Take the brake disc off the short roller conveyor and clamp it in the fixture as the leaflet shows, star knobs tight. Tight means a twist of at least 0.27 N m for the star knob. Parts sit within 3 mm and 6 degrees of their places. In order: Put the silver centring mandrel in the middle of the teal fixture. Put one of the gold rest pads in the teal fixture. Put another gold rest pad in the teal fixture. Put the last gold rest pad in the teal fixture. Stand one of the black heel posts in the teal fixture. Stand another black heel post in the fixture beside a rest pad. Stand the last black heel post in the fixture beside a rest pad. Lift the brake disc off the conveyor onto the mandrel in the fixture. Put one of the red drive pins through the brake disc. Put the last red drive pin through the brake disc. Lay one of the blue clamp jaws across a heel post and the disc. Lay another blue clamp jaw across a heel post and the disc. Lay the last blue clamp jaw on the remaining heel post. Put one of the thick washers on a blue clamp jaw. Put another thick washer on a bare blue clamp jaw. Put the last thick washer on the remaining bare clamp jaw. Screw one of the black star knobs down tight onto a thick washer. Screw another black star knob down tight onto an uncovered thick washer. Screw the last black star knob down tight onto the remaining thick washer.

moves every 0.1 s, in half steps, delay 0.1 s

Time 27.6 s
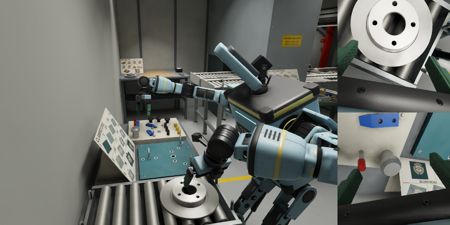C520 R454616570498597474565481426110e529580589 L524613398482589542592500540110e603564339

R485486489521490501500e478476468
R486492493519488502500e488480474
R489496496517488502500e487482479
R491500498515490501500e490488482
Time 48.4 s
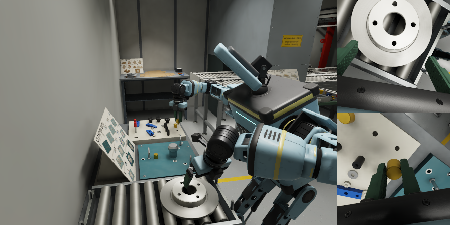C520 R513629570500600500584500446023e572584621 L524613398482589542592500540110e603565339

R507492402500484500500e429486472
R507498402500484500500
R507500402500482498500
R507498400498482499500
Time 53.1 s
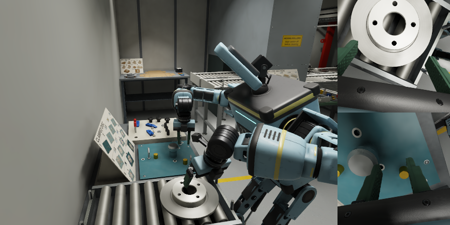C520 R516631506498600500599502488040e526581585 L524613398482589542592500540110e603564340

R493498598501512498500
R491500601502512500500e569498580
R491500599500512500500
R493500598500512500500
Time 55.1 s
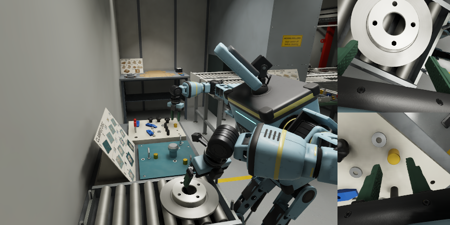C520 R509640601499600500587501450040e583585623 L524613398482589542592500540110e603564339

hold
hold
hold
R500516498502500500500
R501532498
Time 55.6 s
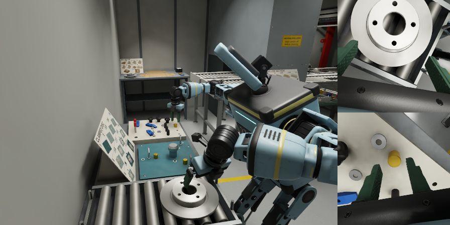C520 R509641601499600500586500449040e583585623 L524613398482589542592500540110e603564339

R502534500
R500530500
R500522500
R500514500
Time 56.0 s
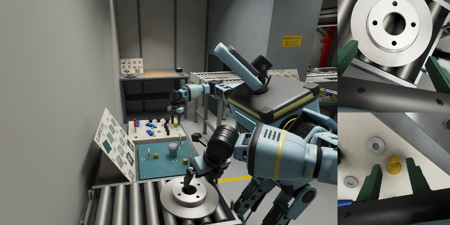C520 R509648601500600501586501449040e582585623 L524613398482589542592500540110e603564339

R500508500
R500506500
hold
hold
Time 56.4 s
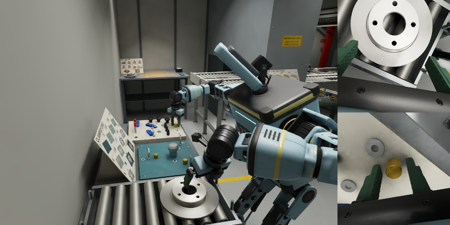C520 R509650601500600501586501449040e582585623 L524613398482589542592500540110e603564339

R500500500500500500470
hold
hold
hold
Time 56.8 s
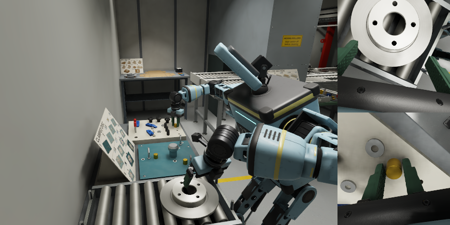C520 R509650601500600501586501449024e582585623 L524613398482589542592500540110e603564339

R500498500
R500482500
R500460500
R500438500
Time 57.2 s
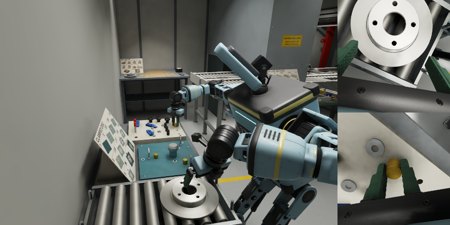C520 R509649601500600501586501449023e582585623 L524613398482589542592500540110e603564339

R501424496
R501422479
R500432459500502500500
R500456430500506500500
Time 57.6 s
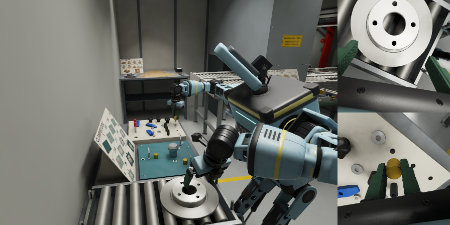C520 R509634599499600500586501449023e583584623 L524613398482589542592500540110e603564339

R502480405500506500500
R502494397500506498500
R504498394500508498500
R504500394500508500500
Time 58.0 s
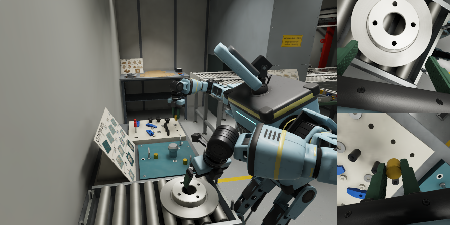C520 R509627581499600501584501445023e574584621 L524613398482589542592500540110e603564339

R504500396498506500500e435492477
R504500396498506500500e433490471
R502500397500506500500e425490462
R504504396500506498500
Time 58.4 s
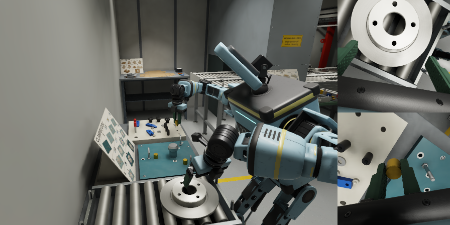C520 R510627557499600501581501441023e559583615 L524613398482589542592500540110e603564340

R504502396498508500500
R502508397498508500500
R502520405500506500500
R503546442
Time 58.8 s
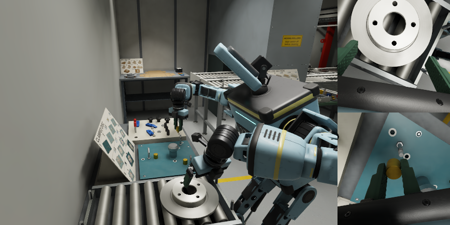C520 R511628534499600501577501436023e542582604 L524613398482589542592500540110e603564339

R502568481
R502562500
R500546502498500500500e502512501
R500528500
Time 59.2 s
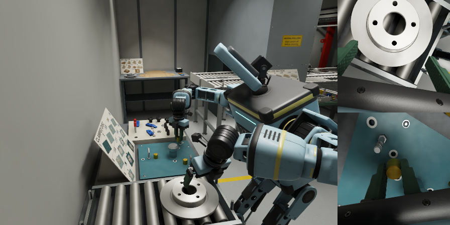C520 R511642526499600501576501435023e536587598 L524613399482589542592500540110e603564339

R500514500
R500506500
hold
hold
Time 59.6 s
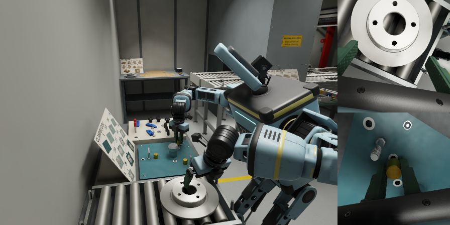C520 R511645526499600501576501435023e536587599 L524613398482589542592500540110e603564339

hold
R498512500
R499524502500502500500
R500528502
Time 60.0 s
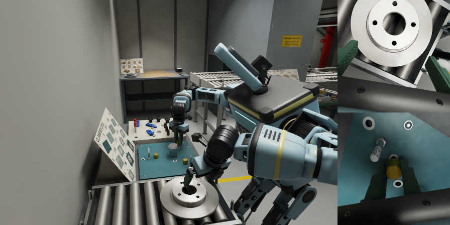C520 R511648526499600501576501435023e536589599 L524613398482589542592500540110e603564339

R500524500
R500520500
R498512500
hold
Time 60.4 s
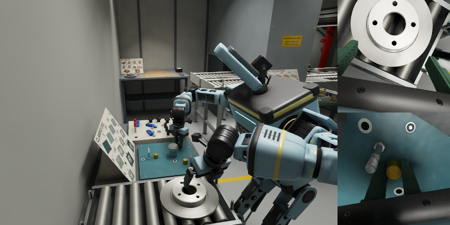C520 R510652526499600501576501435023e536590598 L524613398482589542592500540110e603564339

hold
hold
R500502500500500500513
hold
hold
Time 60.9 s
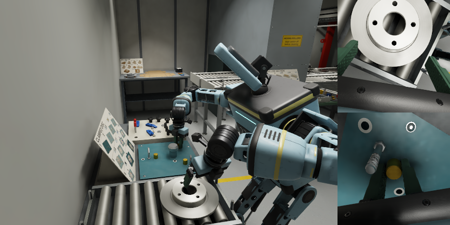C520 R510652526499600501576501435033e536590598 L524613398482589542592500540110e603564339

hold
R500490500
R500474500
R500454500
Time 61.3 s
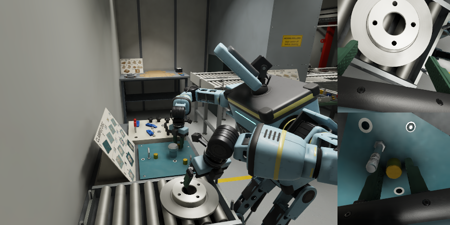C520 R510651526499600501576501435036e536590598 L524613398482589542592500540110e603564339

R500438500
R495432514
R486436538e524472525
R476452563e537474532
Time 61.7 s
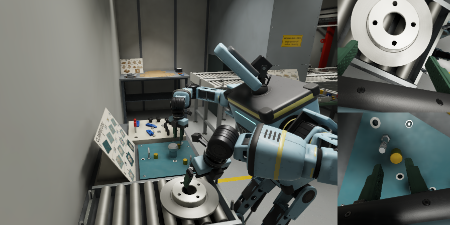C520 R510637529499600500576501435036e537586599 L524613398482589542592500540110e603564339

R470470579
R469488587
R469498587
R467500586
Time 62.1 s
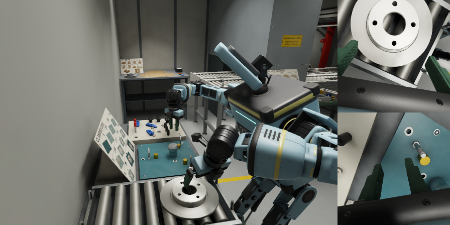C520 R504631546500600500576500435036e547583608 L524613398482589542592500540110e603564339

R467504584
R471508575
R478514563
R485520543
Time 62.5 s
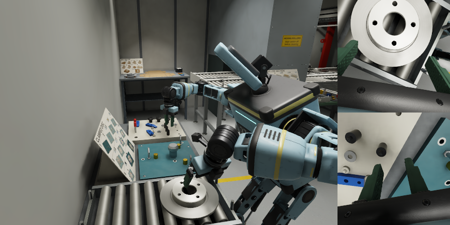C520 R497633565500600500576500435036e556584614 L524613398482589542592500540110e603564340

R491522523
R496518507
hold
hold
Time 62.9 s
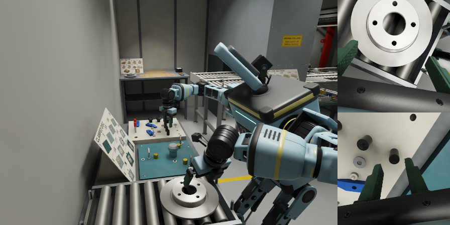C520 R495637569500600500576500435036e557585614 L524613398482589542592500540110e603564340

hold
hold
R502518500
R502536500
R502544500
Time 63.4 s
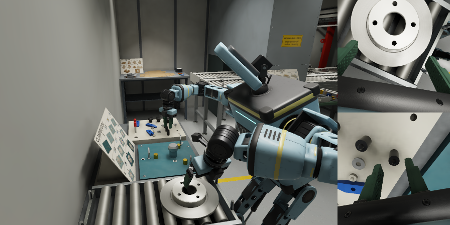C520 R495639568500600501576501435036e557585614 L524613398482589542592500540110e603564339

R500542500
R500534500
R500522500
R500512500
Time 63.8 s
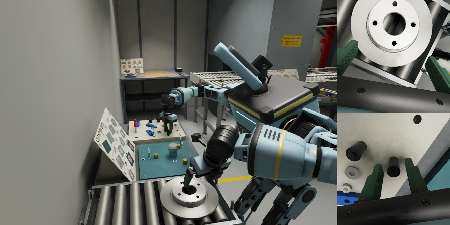C520 R495647568500600501576501435036e557587614 L524613398482589542592500540110e603564339

R500506500
R500504500
hold
hold
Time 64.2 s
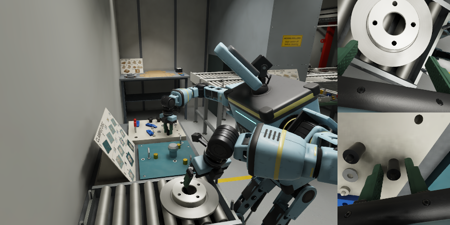C520 R495649568500600501576501435036e557588614 L524613398482589542592500540110e603564339

R500498500498498500472
hold
R500500500500500500500
hold
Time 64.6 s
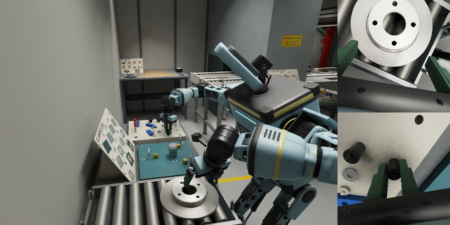C520 R495649568499600500576500435020e557588614 L524613398482589542592500540110e603564339

R500498500
R500484500
R498466499
R492454485
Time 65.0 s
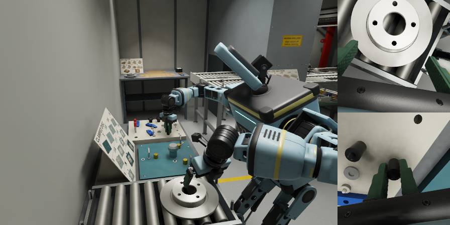C520 R495646568500600500576500435019e557587614 L524613398482589542592500540110e603564339

R484450467e469484483
R472460443
R463476422
R458488411
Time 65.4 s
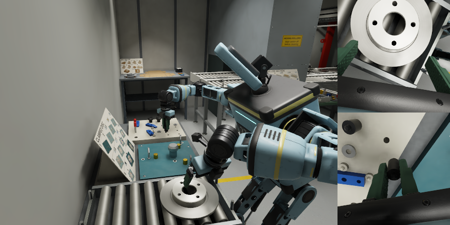C520 R491637559500600500576500435019e551585611 L524613398482589542592500540110e603564340

R458494411
R458498411
R458498409e439494432
R458498411e442492428
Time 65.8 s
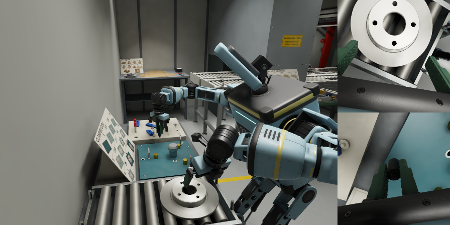C520 R481636539500600500576500435019e535585597 L524613398482589542592500540110e603564340

R459498413e447496426
R458502411e449500417
R456500412e455500414
R459504413e461502413
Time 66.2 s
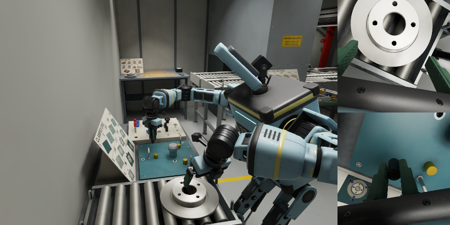C520 R472636519500600500576500435019e523584580 L524613398482589542592500540110e603564339

R461508413e466502409
R463512422
R468518436
R480524458
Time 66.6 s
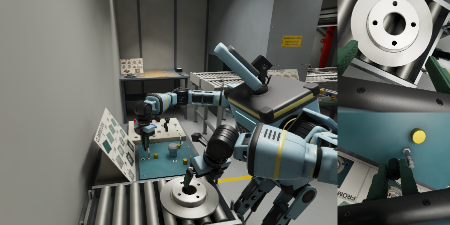C520 R463638501500600500576500435019e516584560 L524613398482589542592500540110e603564340

R490524476
R496520493
R498514500
hold
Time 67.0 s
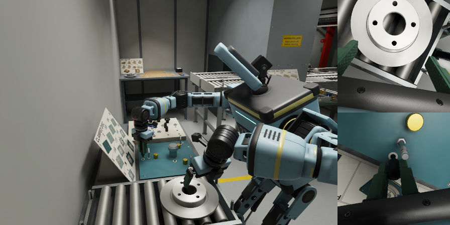C520 R461643496500600500576500435019e514587553 L524613398482589542592500540110e603564339

R500502500
hold
hold
R500512500
R499524502
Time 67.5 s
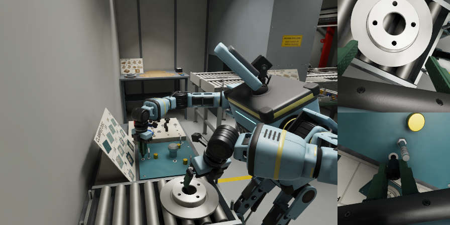C520 R461643497500600500576500435019e514588553 L524613398482589542592500540110e603564339

R500528502
R500524500
R500518500
R500510500
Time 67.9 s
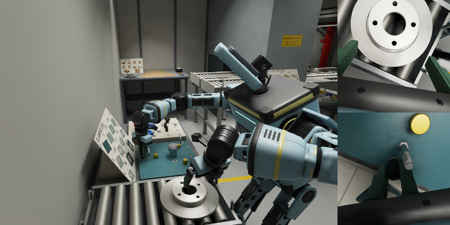C520 R461649497500600500576500435019e514591552 L524613398482589542592500540110e603564339

R500506500
hold
hold
R500504500502500500513
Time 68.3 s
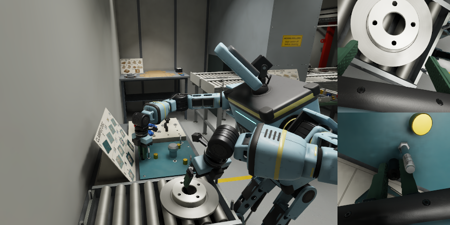C520 R461650497500600500576500435019e514591552 L524613398482589542592500540110e603564339

hold
hold
hold
R500496500
R500480500
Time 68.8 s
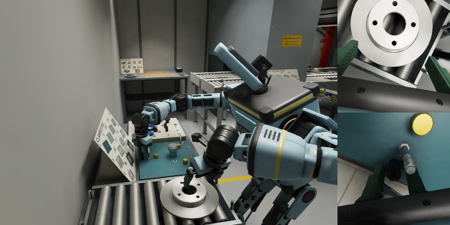C520 R461651497500600501576501435032e514591552 L524613398482589542592500540110e603564339

R500460500500500500504
R500440500e501464506
R500426502
R504418509
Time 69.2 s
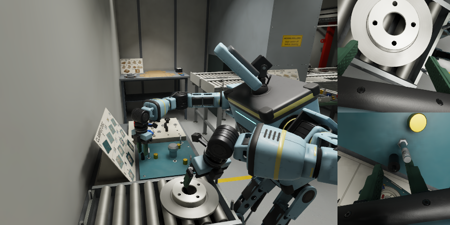C520 R461643497500600501576501435036e514587553 L524613398482589542592500540110e603564339

R509422522
R519448553
R528478582
R532492593e531492595
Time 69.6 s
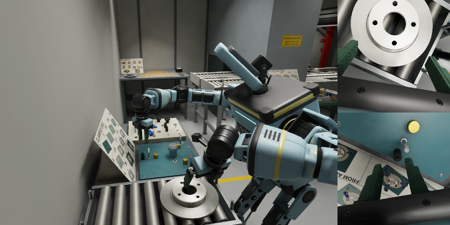C520 R464627503499600501576501435036e515580559 L524613398482589542592500540110e603564339

R534496593
R534498593
R534502593
R532500591
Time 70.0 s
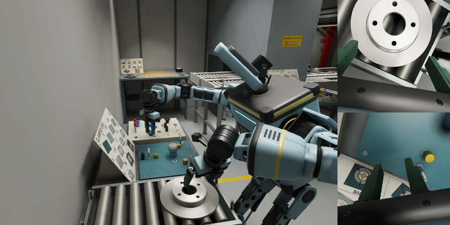C520 R471626524499600501576501435036e523580580 L524613398482589542592500540110e603564339

R533500595
R534500593500500500500
R534500593
R534500591
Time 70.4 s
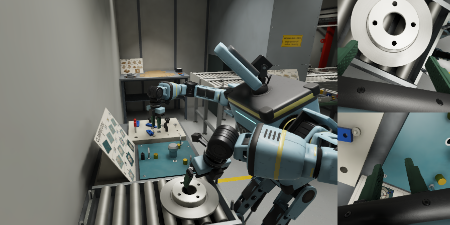C520 R479626544499600500576501435036e535581597 L524613398482589542592500540110e603564339

R534500593
R532502593
R532502591
R534506591
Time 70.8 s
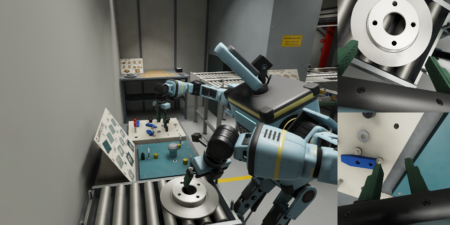C520 R487626568499600500576501435036e552583611 L524613398482589542592500540110e603564339

R530512583
R520528557
R511544528
R504542509
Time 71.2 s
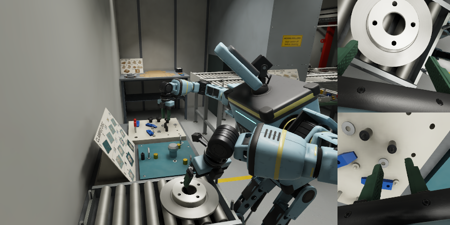C520 R493629582499600500576501435036e561584616 L524613399482589542592500540110e603564340

R500530502
R500514500
hold
R500500500
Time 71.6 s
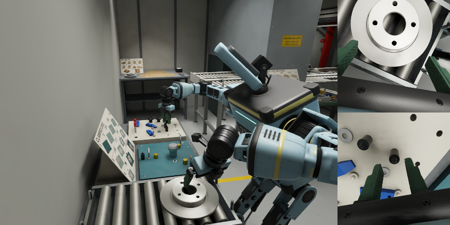C520 R493636583499600501576501435036e562585617 L524613398482589542592500540110e603564339

hold
R500504500
R500520498
R500538498500500498500
R500544500
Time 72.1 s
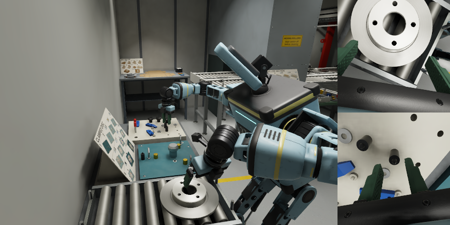C520 R493638583499600500576501435036e562585617 L524613398482589542592500540110e603564339

R500542500
R500532500
R500520500
R500512500
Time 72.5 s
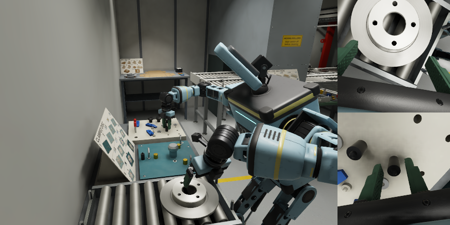C520 R493647583500600500576500435036e562587617 L524613398482589542592500540110e603564339

R500508500
R500504500
hold
R500500500500500500472
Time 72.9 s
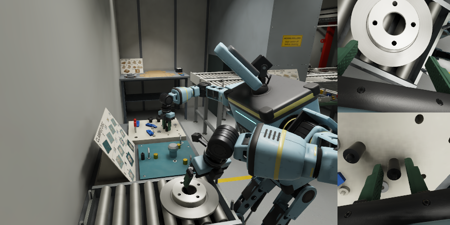C520 R493649583500600500576500435036e562587617 L524613398482589542592500540110e603564339

hold
hold
hold
R500496500
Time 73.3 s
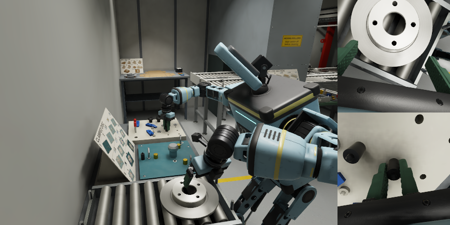C520 R493649583500600500576500435019e562587617 L524613398482589542592500540110e603564339

R500482500
R500462500
R500440500
R501426496e499482502
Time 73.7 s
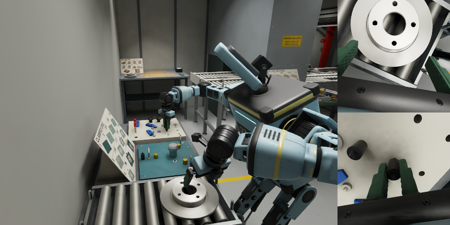C520 R493645583500600500576500435019e562587617 L524613398482589542592500540110e603564339

R507422478500494500500
R514426456500488500500
R523448431500486500500
R529468413500484500500
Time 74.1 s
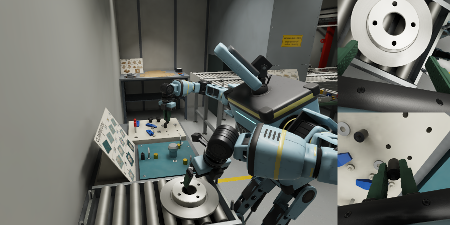C520 R495628578500600500579500439019e561583616 L524613398482589542592500540110e603564339

R529484407500484500500
R531492404500484498500
R533496404498484499500e459488475
R531498404498484500500
